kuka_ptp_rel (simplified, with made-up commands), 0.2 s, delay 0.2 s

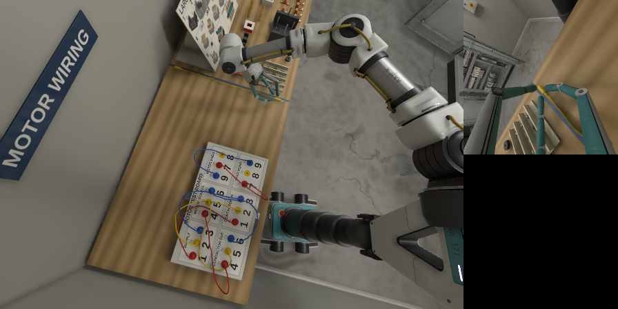R joints 78 64 -105 70 108 -112 17, 318 -561 45, -75 16 -64, 63 -12 -77, 20, tips 0 -16 199, 14 8 199, -14 9 199. Torso joints 427. Base. Camera 565 -60 847, -10 -25 -96, -99 -7 12

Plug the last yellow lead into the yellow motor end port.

PTP_REL {A1 -0.05, A2 -0.07, A3 -0.01, A4 -0.10, A5 0.06, A6 -0.11, A7 0.13}
GRIP(20.2)
